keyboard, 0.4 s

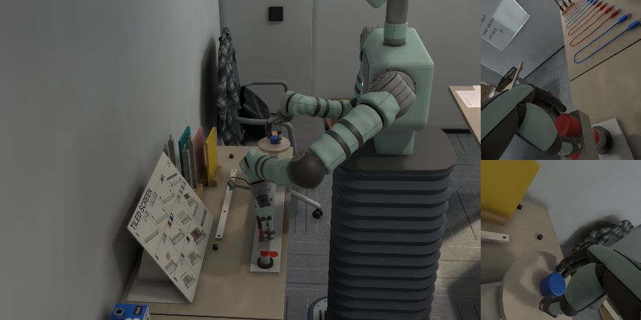R 86 1000 1924, 0 100 0, -56 0 83, 44, tips 13 10 104, 18 67 105, 4 67 105. L 26 1013 1354, 0 100 0, -32 0 95, 43, tips 13 -11 104, 18 -67 105, 3 -67 106. Base. Camera 1146, -2 49 87, 100 4 0

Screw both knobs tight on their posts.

R> a1 q14 x1 L> d1 s1 q14 x1 thumb 0 -1 0
